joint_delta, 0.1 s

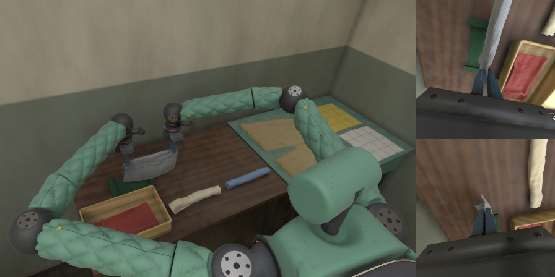R joints 109 4 -111 80 -68 75 -27, 796 211 170, 1 0 -100, -99 -13 -1, 3. L joints 95 63 -92 103 92 -93 -43, 766 430 171, 0 1 -100, -99 -13 0, 10. Torso joints 590. Camera -224 486 1073, 72 -32 -62, -35 -93 7

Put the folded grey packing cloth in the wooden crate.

R497473507485503505511502 L497529506505498496481496
